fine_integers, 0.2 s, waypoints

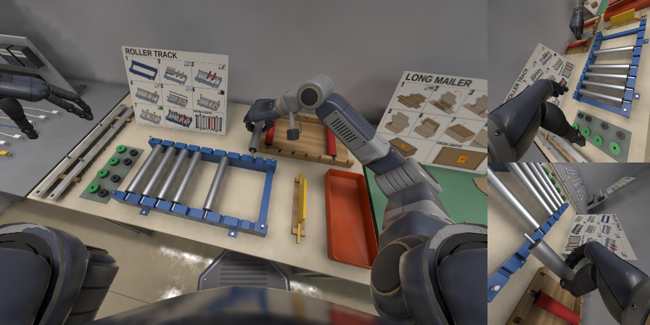R 539 -48 125, 31 3 -95, 19 98 9, 25, tips 14 26 124, 23 66 125, 7 66 125, -10 42 56, -22 42 51. L 414 449 264, 0 0 -100, -58 82 0, 96, tips 15 12 123, 21 -106 124, 4 -106 125, -13 -107 122, -28 -104 102. Base. Head 0 56. Camera 105 1 559, 56 0 -83, 0 -100 0
53922,-4844,12512,2935,28169,870,2484,1443,2624,12415,2315,6637,12528,691,6579,12480,-1004,4190,5636,-2181,4172,5125,41359,44899,26394,9517,-29928,12,9600,1505,1203,12307,2109,-10568,12423,399,-10622,12529,-1253,-10689,12155,-2813,-10437,10222,0,0,0,7,9784

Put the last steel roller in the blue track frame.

48802,-3875,12455,2919,28258,724,1000,1964,6778,10501,2058,4473,11745,545,4607,11595,-1047,4155,5682,-2118,4106,5169,41369,44914,26375,9518,-29934,-5,9600,1505,1203,12307,2109,-10568,12423,398,-10622,12529,-1253,-10689,12155,-2813,-10437,10222,-11,3,0,21,9781
